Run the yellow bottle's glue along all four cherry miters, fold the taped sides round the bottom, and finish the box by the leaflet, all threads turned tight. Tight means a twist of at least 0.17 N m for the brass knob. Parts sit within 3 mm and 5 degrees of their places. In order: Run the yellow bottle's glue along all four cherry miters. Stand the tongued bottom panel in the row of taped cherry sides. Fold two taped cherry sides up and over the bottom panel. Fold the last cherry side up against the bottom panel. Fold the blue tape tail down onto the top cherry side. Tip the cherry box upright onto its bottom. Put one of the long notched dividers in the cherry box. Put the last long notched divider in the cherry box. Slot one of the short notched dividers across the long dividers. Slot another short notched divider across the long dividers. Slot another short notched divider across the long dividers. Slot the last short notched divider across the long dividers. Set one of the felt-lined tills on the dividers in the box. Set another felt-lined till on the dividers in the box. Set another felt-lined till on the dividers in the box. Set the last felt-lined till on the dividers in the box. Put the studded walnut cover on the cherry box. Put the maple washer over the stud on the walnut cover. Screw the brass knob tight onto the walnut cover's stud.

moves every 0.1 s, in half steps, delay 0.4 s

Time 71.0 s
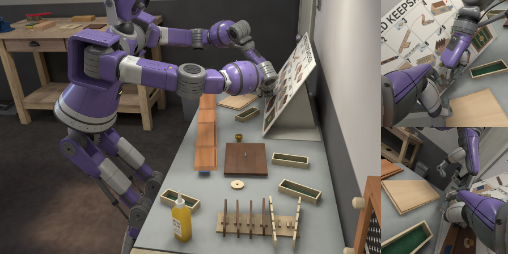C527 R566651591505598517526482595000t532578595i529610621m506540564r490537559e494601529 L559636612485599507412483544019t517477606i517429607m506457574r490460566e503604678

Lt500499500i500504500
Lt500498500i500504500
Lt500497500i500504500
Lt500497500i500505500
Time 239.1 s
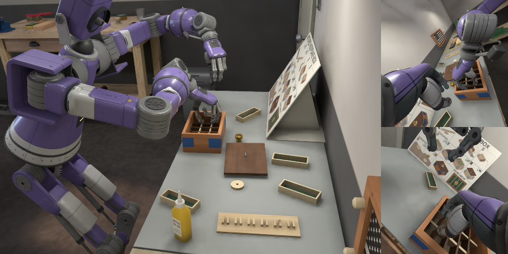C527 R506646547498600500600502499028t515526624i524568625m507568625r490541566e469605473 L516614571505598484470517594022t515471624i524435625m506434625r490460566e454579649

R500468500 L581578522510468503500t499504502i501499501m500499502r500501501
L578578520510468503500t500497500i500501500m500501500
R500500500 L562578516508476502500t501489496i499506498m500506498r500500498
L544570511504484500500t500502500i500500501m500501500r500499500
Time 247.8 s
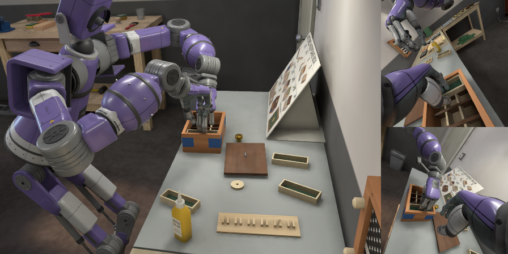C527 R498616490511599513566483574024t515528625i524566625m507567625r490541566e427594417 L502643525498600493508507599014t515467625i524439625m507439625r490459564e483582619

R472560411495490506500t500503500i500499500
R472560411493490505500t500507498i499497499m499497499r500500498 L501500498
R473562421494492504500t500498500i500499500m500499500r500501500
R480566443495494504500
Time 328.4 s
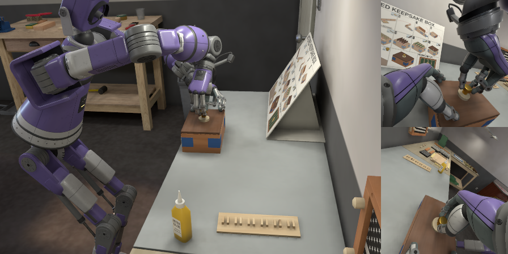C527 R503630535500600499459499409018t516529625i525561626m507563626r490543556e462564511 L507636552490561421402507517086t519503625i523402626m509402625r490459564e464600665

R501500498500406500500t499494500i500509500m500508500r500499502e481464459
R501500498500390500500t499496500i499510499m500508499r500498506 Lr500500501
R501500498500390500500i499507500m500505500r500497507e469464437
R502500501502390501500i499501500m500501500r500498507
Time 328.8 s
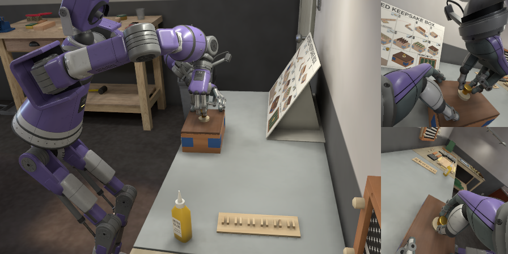C527 R503630535500600500474500404023t516526625i525564626m507565626r490543556e462563509 L506636552490561421402507517087t519503625i523401626m509402625r490459564e464600665

R500500500502390501500m500499500e461482419
R500500500500390500500r500500503
R501500498501388498500t500501500e450504409
R501502498502388501500
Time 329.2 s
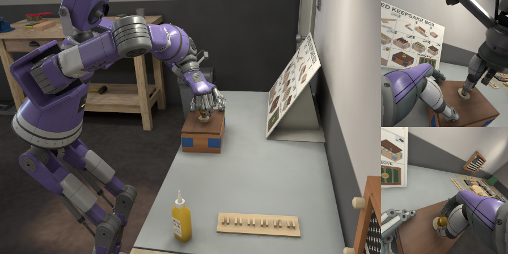C527 R504630535500600500550500414035t515522625i524573625m507572625r490541562e457556498 L506636552490561421402507517087t519503625i523401626m509402625r490459565e464600665

R501500498502392501500e449518420
R502500496503404499500
R502502496502414501500
R504502497502422501500
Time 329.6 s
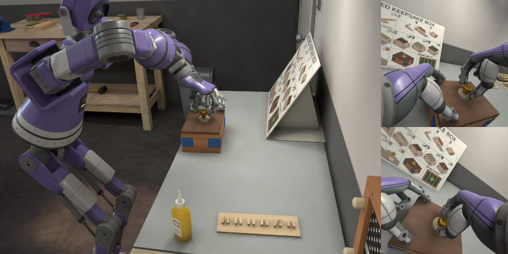C527 R503631535500600499597500477034t515522625i524571626m507571625r490540566e448554481 L506636552490561421402507517087t519503625i523401626m509402625r490459565e464600665

R505500498503426499500
R505500498501428498500e499558475
R503502499500424500500e511592479
R501502498500414500500e523610494
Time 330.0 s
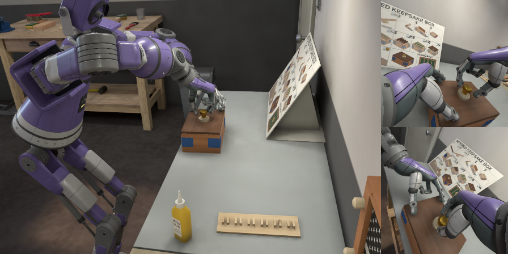C527 R503631535499600499590501544034t515523625i524571626m507571625r490540566e440558467 L506636552490561421402507517087t519503625i523401626m509402625r490459565e464600665

R501502498500406500500t500503500i500496500m500497500e533600515
R501502498500396500500t500505500i500494500m500495500
R502502501500400500500t500505500i500494500m500495500
R501500503501438498500t500505500i500494500m500495500
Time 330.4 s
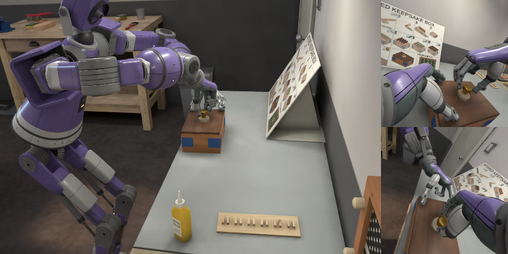C527 R503630535499600500554500584033t515523625i524571626m507571625r490540566e440569463 L506636552490561421402507517087t519504625i523401626m509402625r490459565e464600665

R502500501500490500500t500505500i500494500m500495500
R501500498497548501500t499500500m500495500e472484467
R501502498497590501500i500499499m500497500
R501502498498600499500t501507498i499495498m500497498e448458448
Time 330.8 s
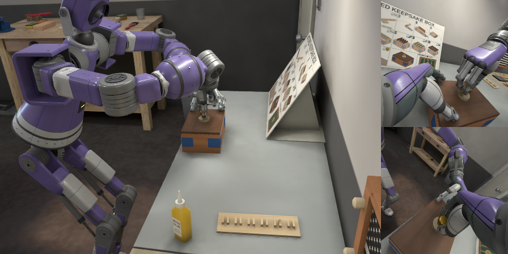C527 R503630535499600500488499599024t515528625i524566626m506567625r490540566e448585469 L506636552490561421402507517087t519504625i523401626m509402625r490459565e464600665

R501500498501594498500t503515496i498492497m499495497r500500497e462442469
R503500499501588498500t502519494i498489497m499492496
R501500498501584498500r500500497
R501500498500580500500t501517495m500492497r500500497e499484502
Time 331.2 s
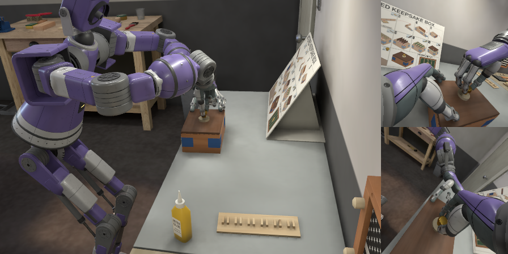C527 R503630535499600499527501596021t514527625i524563626m507564626r490540566e445583466 L506636552490561421402507517088t519504625i523401626m509401625r490459565e464600665

R503500499500586500500
R503500499500594500500t502516495r500500497
R503500499500600500500
R503500499500606500500r500501497e551484562
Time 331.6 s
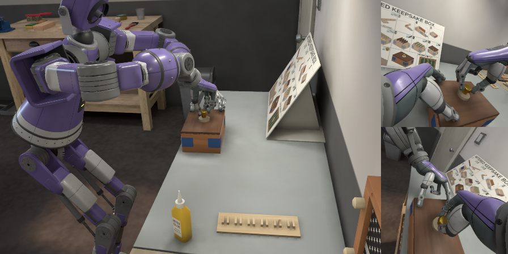C527 R503631535499600499578501562018t515530624i524563626m506564625r490540563e439572461 L506636552490561421402507517088t519504625i523401626m509401625r490459565e464600665

R503500499500612500500
R503500499498612499500e557488586
R501500498497614501500r500501498
R500502500499614502500e544480597
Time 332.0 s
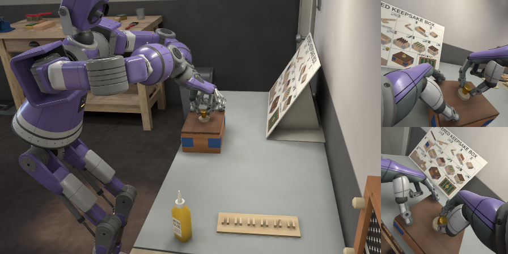C527 R503631535499600500600501498018t514530624i524562626m506563625r490540560e444571466 L506636552490561421402507517088t519504625i523401626m509401625r490459565e464600665

R500502500499616502500e536476597
R500502500497612501500e525474592
R500502500497612501500e518478588
R500500500500612500500e513484579
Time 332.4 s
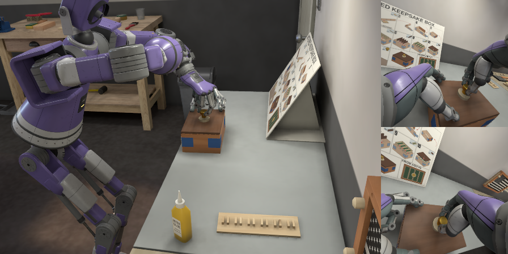C527 R504631535500600500567501426018t514529624i524562626m506563625r490542557e455569483 L506636552490561421402507517088t519504625i523401626m509401625r490459565e464600665

R500500500500594500500e507496556
R500500500500554500500
hold
Rt502515496i498491497m500494498r500501499
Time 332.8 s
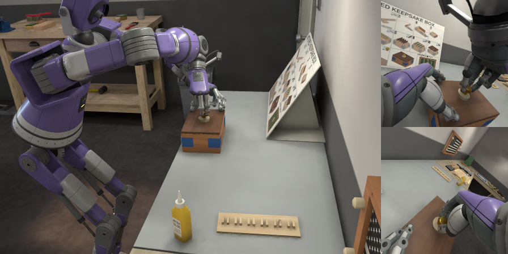C527 R504630535500600500491500400018t514529624i524562626m506563625r490542556e461564503 L506636552490561421402507517088t519504625i523401626m509402625r490459565e464600665

Rt502512497i498493498m500496499
R500500500500498500500t501507498i499496498m500497499r500501500
R500502500500494500500t500501500i500499500m500499500r500499501
R501502498500490500500t500499500i500501500m500501500
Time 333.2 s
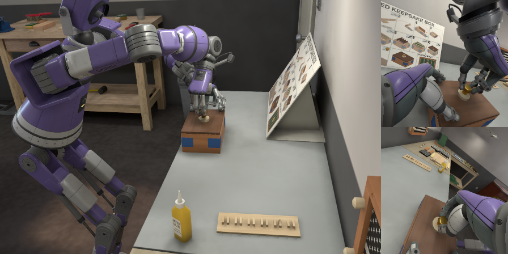C527 R503630535500600500458500409018t514529624i524562626m506563625r490542556e462564510 L506636552490561421402507517088t519504625i523401626m509402625r490459565e464600665

R503502499502488501500t500499500i500501500
R502502501502472501500t500499500i500502500m500502500
R500502500500436500500t500498500i500503500m500503500e487470477
R501500498500404500500t500494500i500508500m500507500r500499503
R501500498500390500500t500495500r500499505
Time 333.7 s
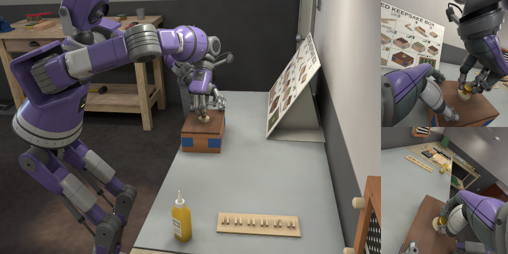C527 R503630535500600500462500408021t514528625i525563626m507564625r490542556e462563510 L506636552490561421402507517088t519504625i523401626m509402625r490459565e464600665

R502500501501388498500t501497500i499505500m500504500r500498506
R502500501501390498500t501500500i499501500r500499506e469492416
R500500500500390500500r500500505
R501500498500388500500
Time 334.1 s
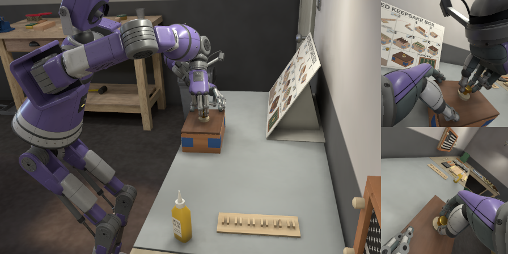C527 R503631535499600500503500400027t514525625i525567626m507567625r490542557e460558505 L506636552490561421402507517088t519504625i523401626m509401625r490459565e464600665

R501498498502388501500e449508406
R501500498502388501500
R501500498502392501500e449518424
R501504498502402501500
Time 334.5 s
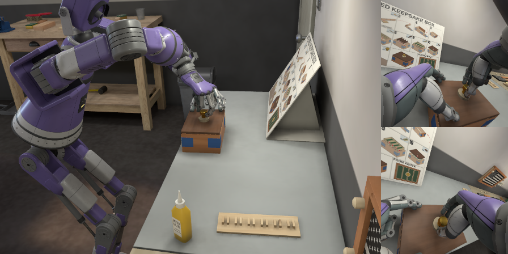C527 R504631535500600500575500434034t515523624i524571626m507571625r490540564e453556488 L506636552490561421402507517088t519504625i523401626m509401625r490459565e464600665

R504502497502410501500
R504502497502418501500e481518472
R505498498503422499500
R504500500503426499500e504568479
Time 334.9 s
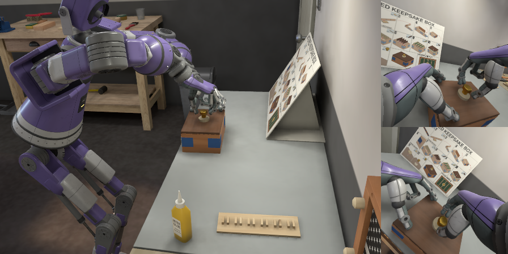C527 R503631535499600499600501508034t515523625i524571626m507571625r490541566e443559471 L506636552490561421402507517088t519504625i523401626m509401625r490459565e464600665

R504502497501420498500e513600484 Le501502498
R502504496500412500500e526612502
R501502498500406500500t500505500i500494500m500495500
R500502500500396500500
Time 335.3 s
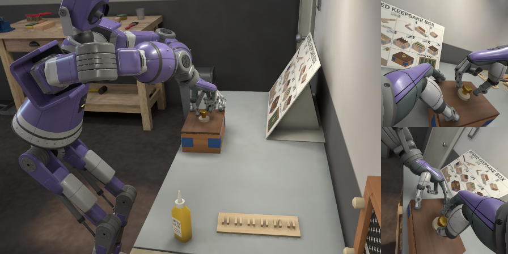C527 R503630535499600499577501564034t515523625i524571626m507571625r490541566e439563464 L506636552490561421402507517088t519504625i523401626m509401625r490459565e464600665

R502500501501408498500t500505500i500494500m500495500
Rt500505500i500494500m500495500
R503500499500510500500t500505500i500494500m500495500
R501500498497564501500t500499500i500498500m500495500
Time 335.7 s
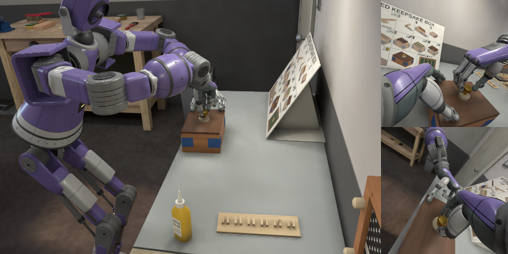C527 R503631535499600500526500597032t515523625i524570626m507571625r490541566e444583464 L506636552490561421402507517088t519504625i523401626m509401625r490459565e464600665

R501502498497594501500t500502499i500496499m500498499e450474445
R501502498498598499500t502509498i499493498m499496498r500500499e452454453
R501500498501592498500t502516496i498490497m499493497r500500497e464442470
R501500498501590498500t503519494i498489496m499491496
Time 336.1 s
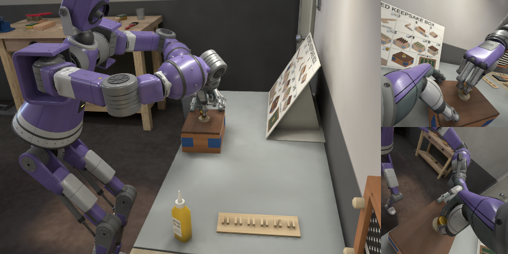C527 R504630535500600501491499600021t515528625i524564626m507564626r490541566e449586470 L506636552490561421402507517088t519504625i523401626m509401625r490459565e464600665

R501500498500584500500r500500497e491470495
R503500499500584500500i498488497r500500497
R502500501500592500500t502517495e520498517
R502500501500598500500i497488496m500492497r500500497
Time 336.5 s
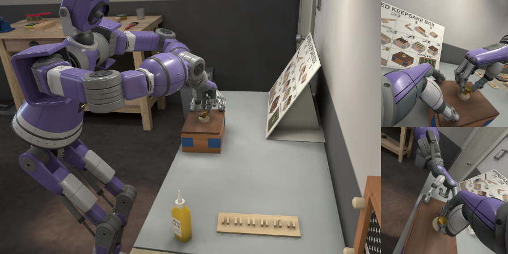C527 R503631535499600499555501584019t515529624i524563626m506563625r490541565e441578461 L506636552490561421402507517088t519504625i523401626m509401625r490459565e464600665

R502502501500608500500e548488552
R502502501500610500500r500501497
R503500499500612500500e557484581
R501500498500616500500
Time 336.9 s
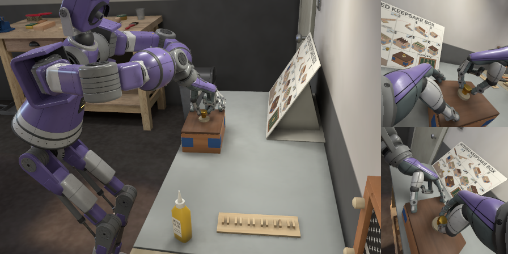C527 R503631535499600500596501527018t515530624i525563626m506563625r490541561e443574464 L506636552490561421402507517088t519504625i523401626m509401625r490459565e464601665

R500502500497614501500r500501498e549484597
R502502501497614501500e540472597
R500502500499614502500e530462599
R500502500499612502500e519462593
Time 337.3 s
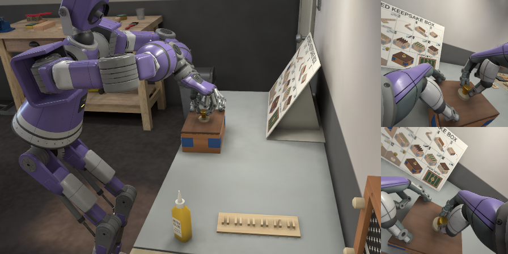C527 R503631535499600501591501459018t514529624i524562626m506562625r490541558e451571475 L506636552490561421402507517088t519504625i523401626m509401625r490459565e464600665

R500502500499614502500e516472591
R500502500497608501500e512488578
R502500501500574500500t504519495m500493498r500501500
R502500501500532500500
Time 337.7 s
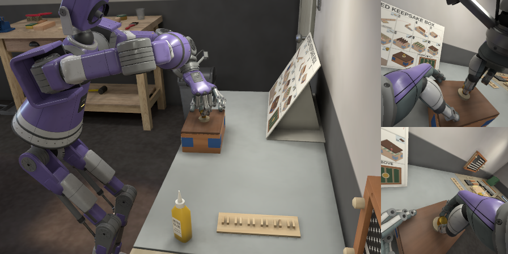C527 R503631535500600500532500405018t514529624i524562626m506562625r490542556e460567495 L506636552490561421402507517088t519504625i523401626m509401625r490459565e464600665

Rt504517495i499490497m500494498
Rt503513496i499491498m500495498
Rt502511497i499493498m500496498
R501502498500494500500t501505499i499497499m500498499
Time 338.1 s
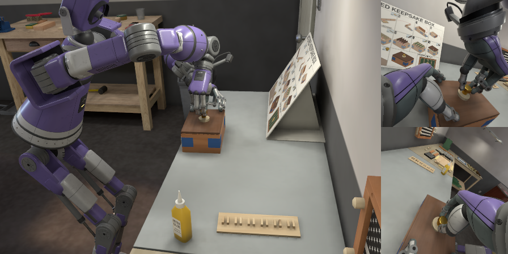C527 R503630535499600500461499408018t514530624i524562626m506562625r490543556e462563510 L506636552490561421402507517088t519504625i523401626m509401625r490459565e464600665

R501502498500490500500t499500500i499500500m499500500
R503502499500488500500t500499500i499501500m500501500
R503502499500486500500t500499500i500502500m500502500e496490498
R503502499501456498500t500498500i500502500m501503500
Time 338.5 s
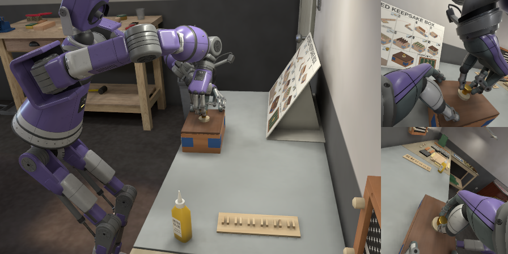C527 R503630535499600500458499409018t515529625i525563626m506562625r490543556e462564511 L506636552490561421402507517088t519504625i523401626m509401625r490459565e464600665

R501502498501418498500t500496500i500505499m500505500
R500500500500394500500t500494500i500507500m500508500r500498504e476462450
R500500500500388500500t500496500i500505500m500505500r500497506
R500500500500386500500i500503500r500498507e471488417
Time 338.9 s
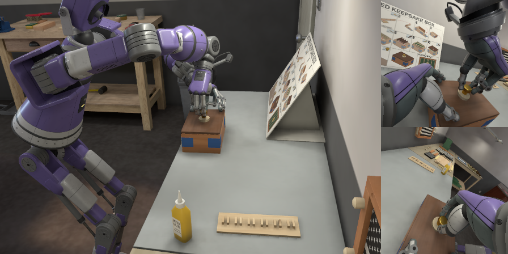C527 R504631535500600500469500405022t515527625i524565626m506564625r490543556e461561509 L506636552490561421402507517088t519504625i523401626m509401625r490459565e464600665

R500500500502390501500r500499506
R503500499502390501500t500501500r500500504
R503500499500392500500e454502411
R501500498500388500500r500500501
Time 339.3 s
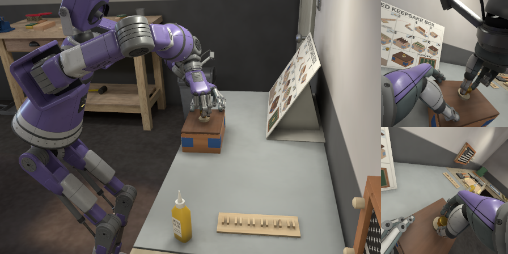C527 R504631535500600500534500406034t515522625i524571626m506571625r490541559e457556500 L506636552490561421402507517088t519504625i523401626m509401625r490459565e464600665

R501500498502388501500r500500501e445512418
R501502498503398499500
R501500498503408499500
R502502496502416501500
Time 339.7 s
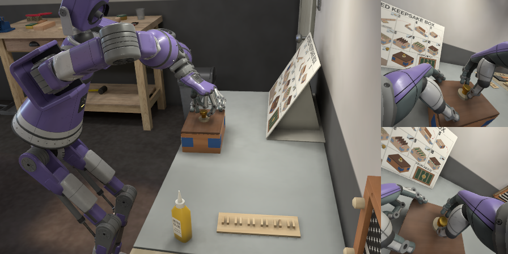C527 R504631535499600499595500469034t515523625i524571626m506571625r490541565e447557476 L506636552490561421402507517088t519504625i523401626m509401625r490459565e464600665

R504502497502422501500
R504500500501424498500e498548479
R504500500501422498500e509580482
R503502499500418500500e521602495
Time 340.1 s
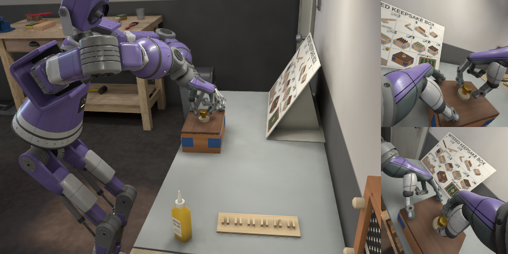C527 R503631535500600499594500533033t515523625i524571626m506571625r490540566e440560467 L506636552490561421402507517088t519504625i523401626m509401625r490459565e464600665

R502504496499410502500t500503500i500497500m500498500e533602515
R501502498500400500500t500507500i500494500m500495500
R500502500500396500500m500495500
R501500503501426498500t500506500i500494500m500495500
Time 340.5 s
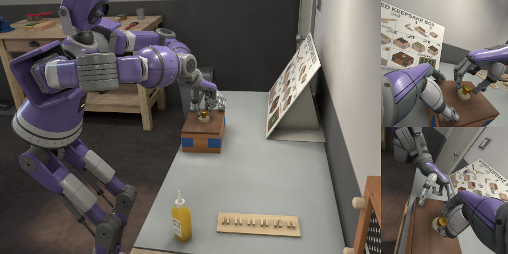C527 R504630535500600500562500578033t515523625i524571626m506571625r490540566e440570462 L506636551490561421402507517088t519504625i523401626m509401625r490459565e464600665

R502500501500480500500t500505500i500494500m500495500
R501500498498538499500t500501500i500494500m500495500
R503502499498584499500t500503499i500498499m500499499e453474447
R503502499500600500500t501509497i499496498m500497498r500500499
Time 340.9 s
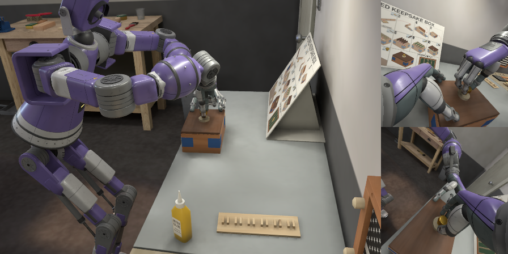C527 R503631535499600500497500600024t515528625i524567626m506567625r490540566e448586469 L506636552490561421402507517088t519504625i523401626m509401625r490459565e464600665

R501500498500594500500t502516495i498493497m500494497r500500497e458450463
R503500499500590500500t503520494i498490497m500491497
R502500501501584498500r500500497e483448494
R502500501500584500500r500500497e496448507
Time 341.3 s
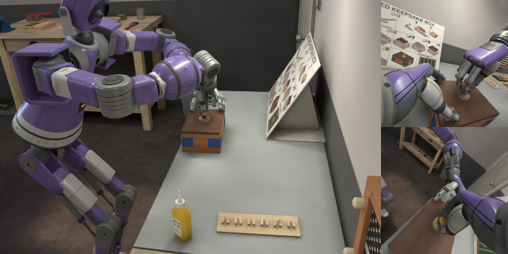C527 R503631535500600499515501599020t514528625i525563626m506564626r490540566e445584466 L506636552490561421402507517088t519504625i523401626m509401625r490459565e464600665

R502500501500584500500
R502500501500592500500r500500497e523472530
R503500499500598500500
R503500499500606500500r500501497e548478560
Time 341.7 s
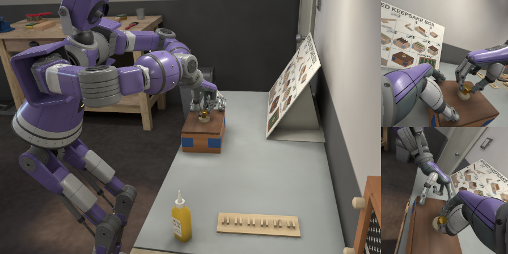C527 R503631535500600499572501570018t515530625i525563625m506563625r490541563e439574461 L506636552490561421402507517088t519504625i523401626m509401625r490459565e464600665

R502500501500612500500
R503500499500616500500e560490589
R503500499500614500500r500501498
R503500499500614500500e548504590
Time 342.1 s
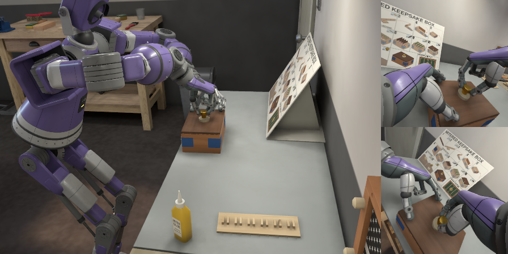C527 R503631535499600499599501512018t515531625i525563625m506563625r490541560e443568466 L506636551490561421402507517088t519504625i523401626m509401625r490459565e464600665

R503502499499612502500
R500502500499616502500e532494591
R500502500499612502500e520474589
R501502498499612502500e514476586
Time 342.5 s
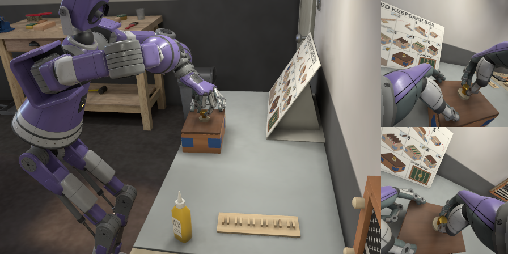C527 R503631535500600500577500436018t515530625i525563625m506563625r490542557e454566483 L506636551490561421402507517088t519504625i523401626m509401625r490459565e464600665

R501500498499602502500e510492568
R500500500500564500500
hold
hold
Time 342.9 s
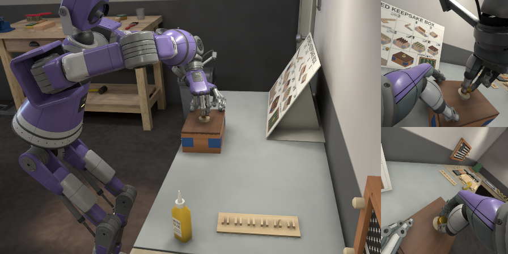C527 R503631535500600500506500400018t515530625i525563625m506563625r490542556e461564501 L506636551490561421402507517088t519504625i523401626m509401625r490459565e464600665

Rt504518494r500501500
R501502498500494500500t502509498i499496499m500497499
R503502499500490500500t499500500i500501500m500501500r500499500
R503502499502488501500t499499500r500499500
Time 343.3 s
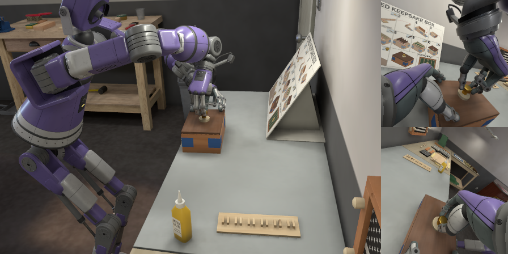C527 R504631535500600500458500409018t515530625i525563625m506563625r490542556e462564510 L506636551490561421402507517088t519505625i523401626m509401625r490459565e464600665

R503502499502480501500t500499500i500502500m500502500
R503502499500446500500t500498500i500502500m500502500e489476481
R501502498500412500500t500497500i500503500m500503500
R500500500500394500500t500493499i500506500m500507500r500499504
